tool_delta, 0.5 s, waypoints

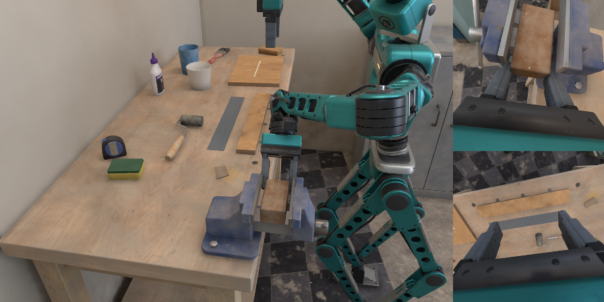R 124 346 1147, 0 100 0, -21 0 -98, 94. L 98 574 723, -15 70 -70, -98 0 21, 54. Camera 1540, -2 54 84, 100 4 0

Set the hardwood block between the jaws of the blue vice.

R500500500 L501500511500500500515
